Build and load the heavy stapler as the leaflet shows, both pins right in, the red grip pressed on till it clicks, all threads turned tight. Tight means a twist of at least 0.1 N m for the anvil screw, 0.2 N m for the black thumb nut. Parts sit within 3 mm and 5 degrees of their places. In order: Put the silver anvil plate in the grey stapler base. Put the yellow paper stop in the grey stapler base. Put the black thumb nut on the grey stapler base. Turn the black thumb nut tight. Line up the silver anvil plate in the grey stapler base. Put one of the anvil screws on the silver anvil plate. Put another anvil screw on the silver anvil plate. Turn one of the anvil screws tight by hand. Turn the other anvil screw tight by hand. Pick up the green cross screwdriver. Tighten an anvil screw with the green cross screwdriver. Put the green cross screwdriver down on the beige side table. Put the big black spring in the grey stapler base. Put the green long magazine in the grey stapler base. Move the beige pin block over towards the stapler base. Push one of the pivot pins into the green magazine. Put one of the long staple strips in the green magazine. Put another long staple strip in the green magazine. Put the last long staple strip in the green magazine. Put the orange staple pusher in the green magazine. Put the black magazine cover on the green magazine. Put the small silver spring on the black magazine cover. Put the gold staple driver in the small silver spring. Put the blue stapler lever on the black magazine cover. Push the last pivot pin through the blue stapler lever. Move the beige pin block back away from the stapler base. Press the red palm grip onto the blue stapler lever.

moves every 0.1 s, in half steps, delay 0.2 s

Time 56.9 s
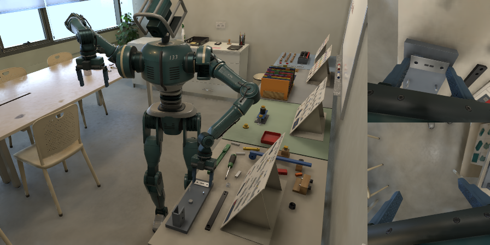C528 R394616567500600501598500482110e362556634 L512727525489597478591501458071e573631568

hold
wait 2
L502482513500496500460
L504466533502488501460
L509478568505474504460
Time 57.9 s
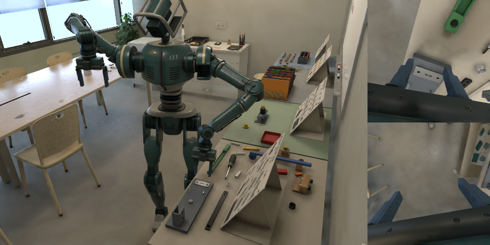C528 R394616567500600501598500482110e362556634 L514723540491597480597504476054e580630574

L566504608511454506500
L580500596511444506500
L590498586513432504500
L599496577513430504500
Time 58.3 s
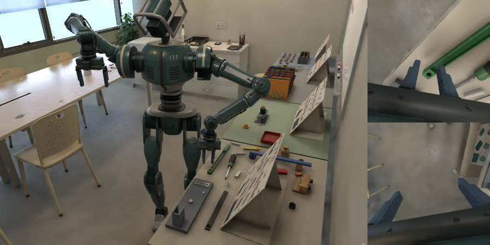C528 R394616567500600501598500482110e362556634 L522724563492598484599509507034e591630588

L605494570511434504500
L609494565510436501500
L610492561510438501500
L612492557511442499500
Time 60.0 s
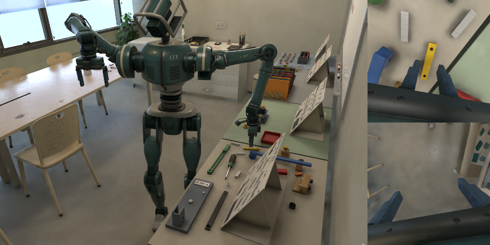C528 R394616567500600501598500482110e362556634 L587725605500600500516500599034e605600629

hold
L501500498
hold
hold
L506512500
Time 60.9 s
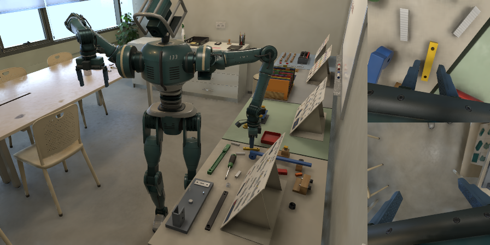C528 R394616567500600501598500482110e362556634 L588727604500600500516500599034e605602627

L500518500
L500510500
hold
hold
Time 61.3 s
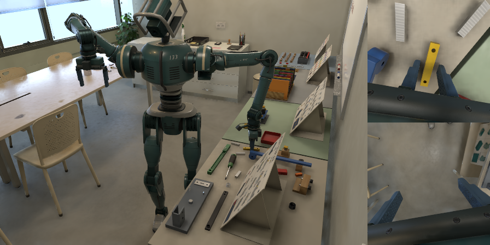C528 R394616567500600501598500482110e362556634 L589732604500600500516500599034e605606623

L500500500500500500475
hold
hold
hold
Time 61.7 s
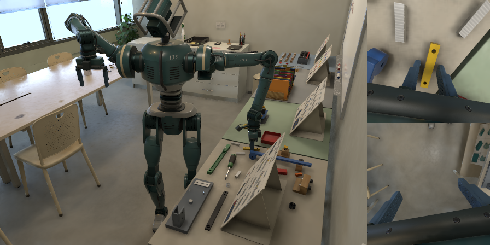C528 R394616567500600501598500482110e362556634 L589733604500600500516500599028e605606623

hold
hold
L500500500500500500494
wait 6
L502500501
hold
hold
hold
L489478507
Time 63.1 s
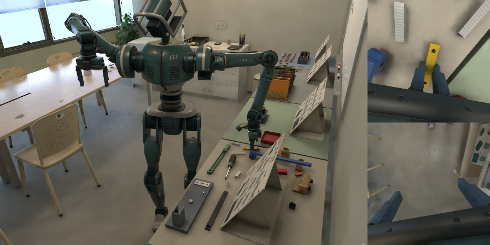C528 R394616567500600501598500482110e362556634 L589733604500600500516500599015e605606623

L473452512
L446438524
L419438530
L402446504499500502500e498494531
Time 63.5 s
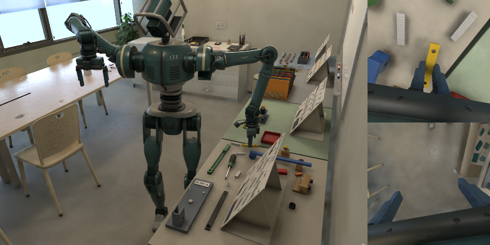C528 R394616567500600501598500482110e362556634 L585726606500600500516500599015e605602627

L399456467499502502500
L407470436500506500500
L417484414500510500500
L425494402500510500500
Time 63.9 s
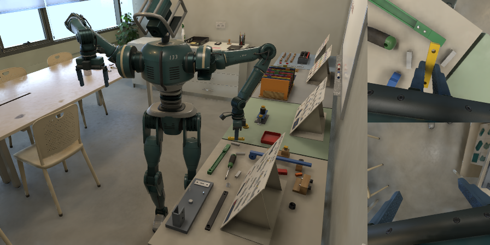C528 R394616567500600501598500482110e362556634 L564714604500600499517501599015e605600632

L432498398500510500500
L435500397500508500500
L435502395500508500500
L436504393498508499500
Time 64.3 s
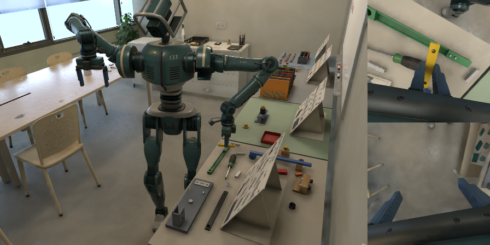C528 R394616567500600501598500482110e362556634 L548713583500600500524500597015e604613613

L436502393498508499500e449532404
L438502394500508500500e444522408
L439502392500508500500e437520414
L438502394498508499500
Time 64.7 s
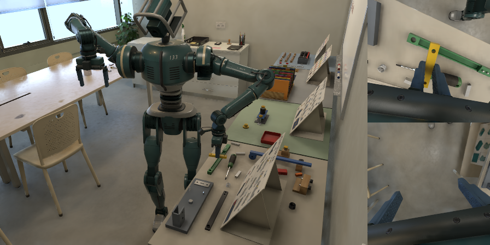C528 R394616567500600501598500482110e362556634 L533713559500600500530500595015e595623592

L436502393498508499500
L436502393498508499500
L438500394498508499500
L439502396497508501500
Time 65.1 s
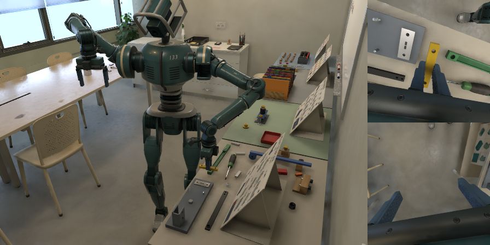C528 R394616567500600501598500482110e362556634 L519714535500600500536500593015e580627574

L443506404497508501500
L462520435498506499500
L483532469
L497526491
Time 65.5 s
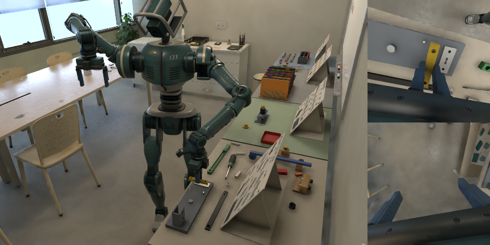C528 R394616567500600501598500482110e362556634 L508715516500600500541500591015e561631561

hold
hold
hold
L501502498
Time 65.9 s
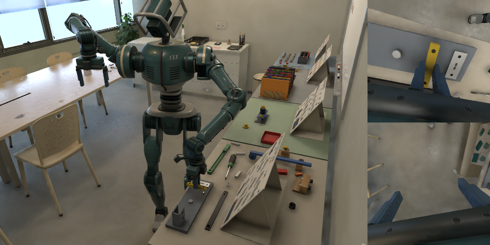C528 R394616567500600501598500482110e362556634 L505719512500600499541501591015e555634560

L501506498502500501500
L500510500
L502510501
L502510501501498503500
L502512501
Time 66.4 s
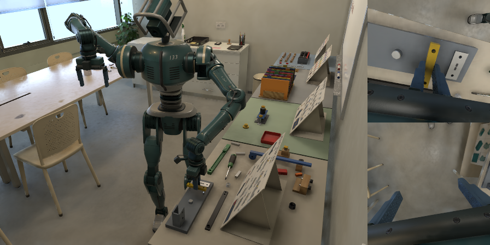C528 R394616567500600501598500482110e362556634 L505720511500600500542500591015e555635560

L500512500
L500510500
L500510500
L500510500
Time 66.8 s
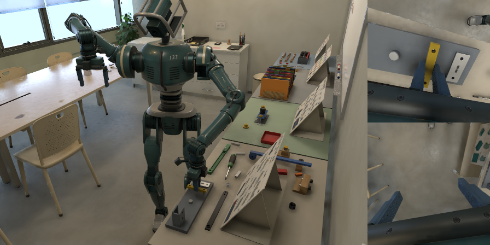C528 R394616567500600501598500482110e362556634 L506723512499600501541500591015e554636560

L500510500
L500510500
L500510500
L500510500
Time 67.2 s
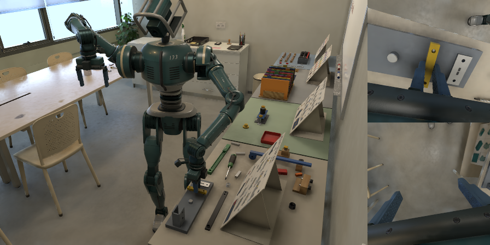C528 R394616567500600501598500482110e362556634 L505725512499600500541500591015e554637560

L500510500
L500510500
hold
L500500500
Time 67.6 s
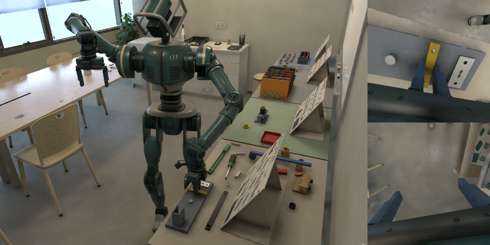C528 R394616567500600501598500482110e362556634 L505727512499600501541500591015e553638560

hold
hold
hold
hold
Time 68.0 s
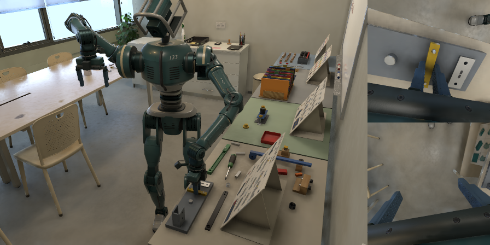C528 R394616567500600501598500482110e362556634 L505727512499600500541500591015e552639560

hold
L500500500500500500510
hold
hold
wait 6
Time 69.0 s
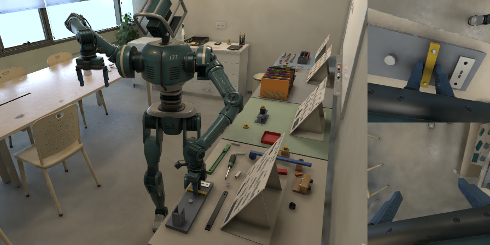C528 R394616567500600501598500482110e362556634 L505727512499600500541500591024e552639560

hold
L505476510500498500518
L515456526500494500500
L535464560500484500500
L552486593500472500500
L561496610502468501500
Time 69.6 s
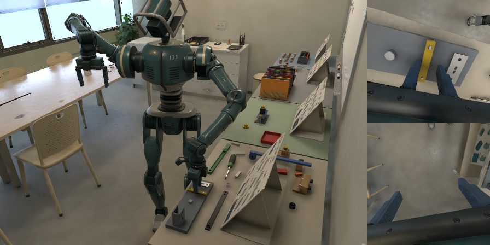C528 R394616567500600501598500482110e362556634 L507723514499600500539500592036e557636561

L560496614503468499500
L560496614503468499500
L562496613502468501500
L562496613500468500500
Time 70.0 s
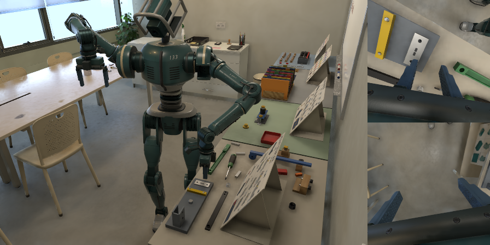C528 R394616567500600501598500482110e362556634 L519720536499600500518500598043e577632572

L560496612500468500500
L558496612502468501500
L560496612503468499500
L561494610503468499500
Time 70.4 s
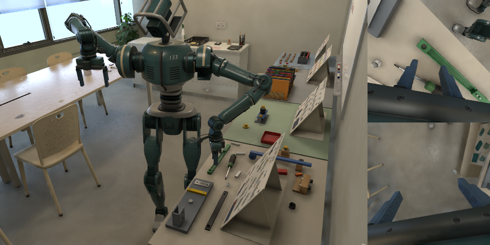C528 R394616567500600501598500482110e362556634 L533719561499600500493500600043e593627589

L561494608500466500500
L570492603500464500500
L580490596500462500500
L593486575502462501500e511418596
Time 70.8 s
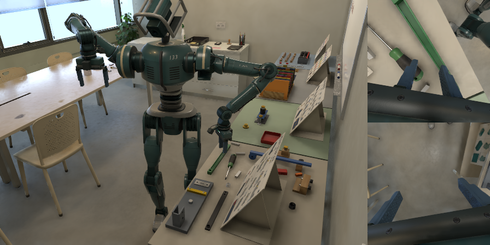C528 R394616567500600501598500482110e362556634 L546718586499600500468500595043e602617608

L605480553503466499500e499420594
L615476521501480498500
L618474492500494500500
L615474462
